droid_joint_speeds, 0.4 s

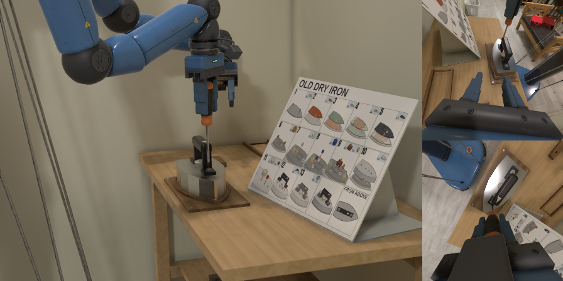R joints -28 11 101 1 -111 -106, 446 -15 1017, 1 1 -100, 71 70 1, 30. L joints 19 34 46 43 -108 59, 543 223 989, -20 -76 -62, -97 26 0, 44. Torso joints 841. Base. Camera 72 -1555 1296, 23 95 -22, 97 -25 -3

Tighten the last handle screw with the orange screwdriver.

[0.00, 0.00, -0.08, 0.00, 0.07, 0.24, 0.99, 0.00, 0.02, -0.04, 0.00, 0.01, -0.01, 0.53, 0.000, 0.000, 0.000, 0.000]
